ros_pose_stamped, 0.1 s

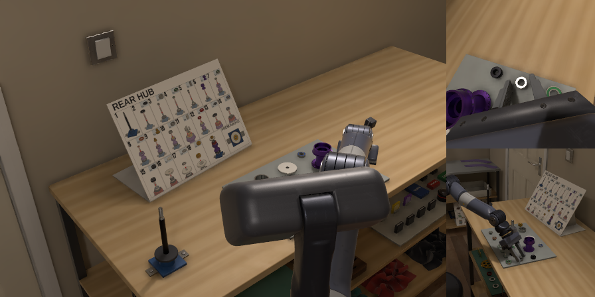R 493 -617 27, 37 -53 -76, -82 -57 0, 38. Base. Camera -343 462 938, 69 -48 -54, -60 -80 -4
pose: {position: {x: 0.4925, y: -0.6172, z: 0.0269}, orientation: {x: 0.833, y: -0.433, z: 0.305, w: 0.158}}
gripper: {position: 0.0381}
base: {forward: 0.0000, left: 0.0000, turn_left: 0.000}

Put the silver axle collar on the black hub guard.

pose: {position: {x: 0.4921, y: -0.6175, z: 0.0269}, orientation: {x: 0.833, y: -0.433, z: 0.305, w: 0.157}}
gripper: {position: 0.0002}
base: {forward: 0.0000, left: 0.0001, turn_left: 0.000}
